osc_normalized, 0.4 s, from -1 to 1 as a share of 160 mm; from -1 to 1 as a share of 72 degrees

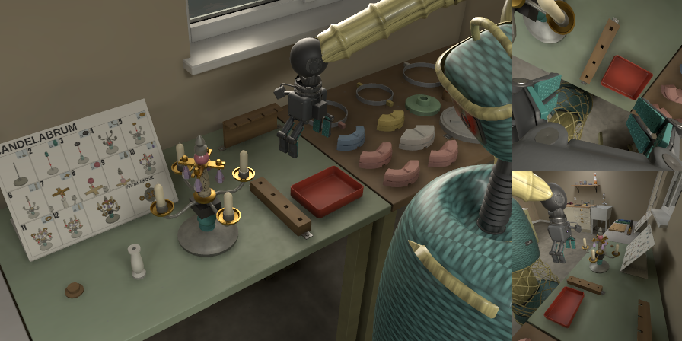R 581 -173 250, 0 0 -100, 0 -100 0, 112. Camera -168 734 1062, 57 -56 -61, -71 -71 -1

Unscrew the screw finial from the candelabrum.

[0.146, 0.230, 0.215, -0.004, 0.006, -0.293, -1.00]
